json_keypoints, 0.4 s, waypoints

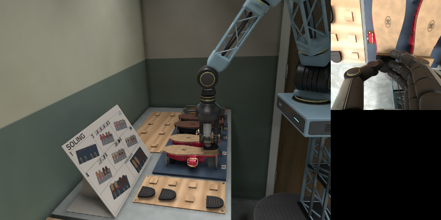R 537 193 120, -1 0 -100, -13 -99 0, 12, tips 0 -17 173, 30 19 177, 0 17 176, -30 16 176. Camera 593 1146 604, 12 -94 -33, -99 -10 -6
{"arm": {"points": [538.0, 192.5, 239.5, 539.2, 208.7, 119.6, 535.0, 177.5, 119.5], "thumb": [0.0, -17.3, 173.0], "index": [30.3, 18.8, 177.4], "middle": [0.0, 17.5, 175.8], "ring": [-30.3, 16.4, 175.8]}}

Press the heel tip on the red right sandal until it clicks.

{"arm": {"points": [537.6, 193.7, 226.5, 541.2, 223.2, 106.4, 533.1, 163.3, 106.7], "thumb": [0.0, -38.0, 176.0], "index": [30.3, 37.6, 178.9], "middle": [0.0, 38.1, 178.8], "ring": [-30.3, 35.0, 178.8]}}
